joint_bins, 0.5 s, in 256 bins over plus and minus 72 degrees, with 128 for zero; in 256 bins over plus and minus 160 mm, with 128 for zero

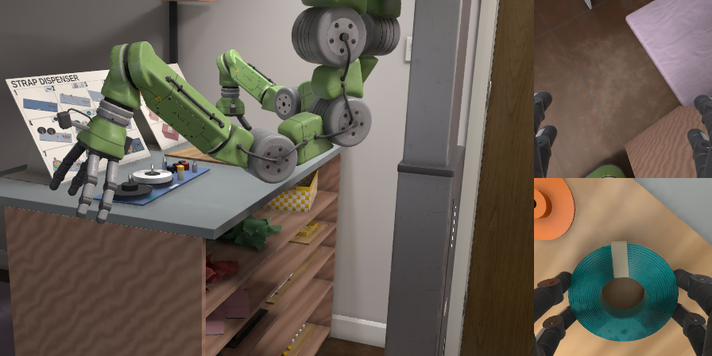R joints 27 36 19 59 119 149 61, 575 -446 52, 1 0 -100, 85 53 0, 90, tips 19 -53 147, 18 53 148, -18 54 148, -18 -52 148. L joints 45 -12 68 75 130 134 -129, 425 541 133, 30 30 -91, 82 -57 8, 126, tips 18 74 147, 18 -74 147, -18 -74 147, -18 74 147. Torso joints 673. Base. Camera -258 1430 449, 34 -91 -24, -93 -36 3

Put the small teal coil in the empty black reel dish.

115 109 152 129 116 142 92 153 128 128 128 128 128 128 128 128 128 128 128 128 128 128 128 128 128 128 128 255 128 128 128 128 128 128 128 128 128 128 128 128 128 128 128 128
